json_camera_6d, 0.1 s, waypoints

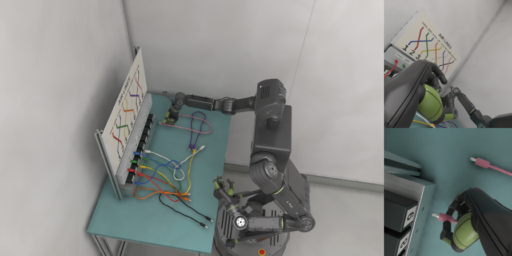R -179 -15 2230, -57 82 6, 12 1 99, 3, tips 17 33 107, 19 56 109, 7 46 61, -10 44 54, -22 43 50. L 156 236 1748, 10 -82 57, 88 34 33, 17, tips 17 -25 106, 17 -69 108, 6 -44 75, -10 -40 66, -21 -39 59. Base. Camera 1746, -2 -64 -77
{"right": {"position": [-0.179, -0.015, 2.230], "rotation": [-0.815, -0.569, 0.107, 0.122, 0.011, 0.992], "gripper": 0.003, "thumb": [0.017, 0.033, 0.107], "index": [0.019, 0.056, 0.109], "middle": [0.007, 0.046, 0.061], "ring": [-0.010, 0.044, 0.054], "little": [-0.022, 0.043, 0.050]}, "left": {"position": [0.156, 0.236, 1.748], "rotation": [0.463, -0.465, -0.754, 0.880, 0.337, 0.333], "gripper": 0.017, "thumb": [0.017, -0.025, 0.106], "index": [0.017, -0.069, 0.108], "middle": [0.006, -0.044, 0.075], "ring": [-0.010, -0.040, 0.066], "little": [-0.021, -0.039, 0.059]}, "base": [0.000, 0.000, 0.000]}

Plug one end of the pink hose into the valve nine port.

{"right": {"position": [-0.179, -0.015, 2.230], "rotation": [-0.815, -0.570, 0.108, 0.123, 0.012, 0.992], "gripper": 0.000, "thumb": [0.018, 0.043, 0.100], "index": [0.022, 0.039, 0.099], "middle": [0.007, 0.046, 0.062], "ring": [-0.010, 0.043, 0.056], "little": [-0.022, 0.042, 0.051]}, "left": {"position": [0.156, 0.236, 1.749], "rotation": [0.468, -0.464, -0.752, 0.877, 0.350, 0.329], "gripper": 0.017, "thumb": [0.017, -0.024, 0.106], "index": [0.017, -0.069, 0.108], "middle": [0.006, -0.044, 0.075], "ring": [-0.010, -0.040, 0.066], "little": [-0.021, -0.039, 0.059]}, "base": [0.000, 0.000, 0.000]}
